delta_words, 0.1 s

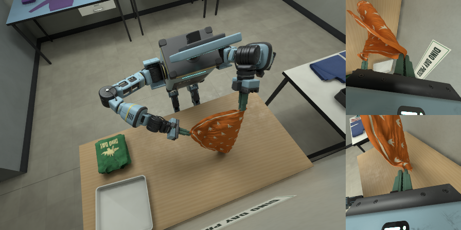R 27 849 352, 86 51 -7, -7 -1 -100, 2. L 252 593 357, 0 76 -65, 26 -62 -74, 3. Base. Camera 1131, -6 87 49, 100 7 0

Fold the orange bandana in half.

R right 3 up 30 near 23 tipaway 1 ccw 3 tipleft 7 close 2 L right 29 down 5 away 9 tipaway 1 cw 2 tipright 2 open 2
